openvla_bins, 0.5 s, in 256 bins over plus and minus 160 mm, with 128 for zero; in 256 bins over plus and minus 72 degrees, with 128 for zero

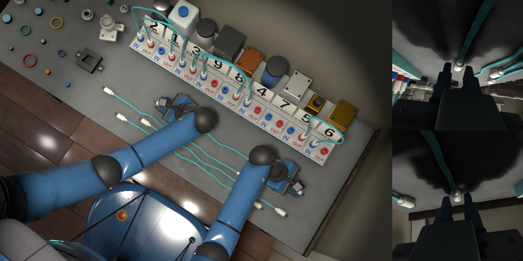R 315 184 1458, 58 48 66, 53 -84 14, 23. L -110 -83 1505, -57 -24 78, -54 83 -14, 23. Base. Camera 1497, 0 -17 -99

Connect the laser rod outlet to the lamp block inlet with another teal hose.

129 130 135 128 128 129 8 127 129 135 128 128 128 0 128 128 128
